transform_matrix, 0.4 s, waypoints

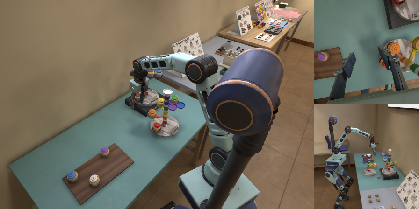R 589 150 243, 14 5 -99, 36 -93 0, 66. Base. Camera -244 498 996, 66 -39 -64, -48 -88 4
matrix: 0.922 0.360 0.144 0.589 0.357 -0.933 0.053 0.150 0.154 0.002 -0.988 0.243; gripper: 0.066
base: 0.000 0.000 0.000

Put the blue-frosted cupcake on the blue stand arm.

matrix: 0.745 0.654 0.134 0.545 0.643 -0.757 0.118 0.304 0.179 -0.002 -0.984 0.197
